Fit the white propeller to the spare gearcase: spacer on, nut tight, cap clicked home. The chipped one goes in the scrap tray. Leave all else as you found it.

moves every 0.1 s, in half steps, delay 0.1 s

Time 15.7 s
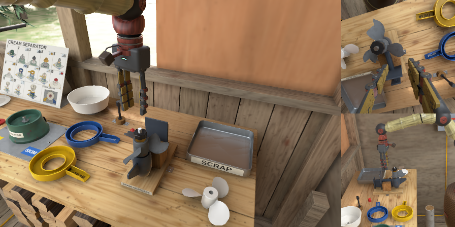C534 R477583383500600501420500561047e441500282

R517500434497534499500
R514514451498528501500
R508526469500522500500
R504538483499512498500
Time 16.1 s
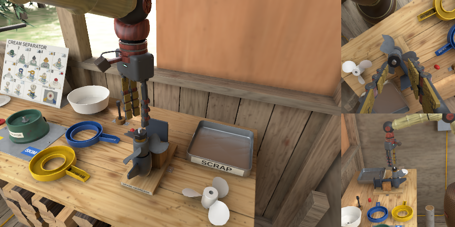C534 R481585371500600501437500577047e440497275

R500538493499504498500
R499530498
R498518497
R498508497
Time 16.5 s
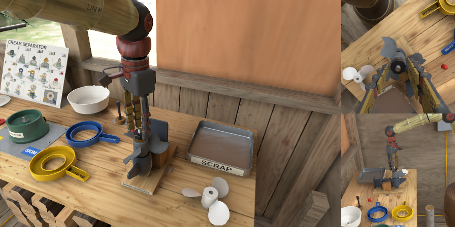C534 R481592370501600500440500580047e441498275

hold
hold
R499496498500500500479
hold
hold
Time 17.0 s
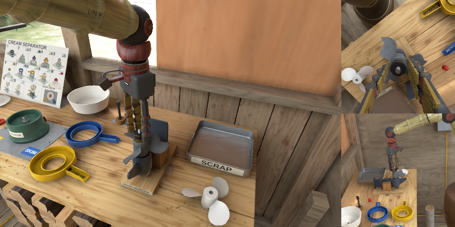C534 R481593370501600500439501580047e441498276

hold
hold
hold
hold
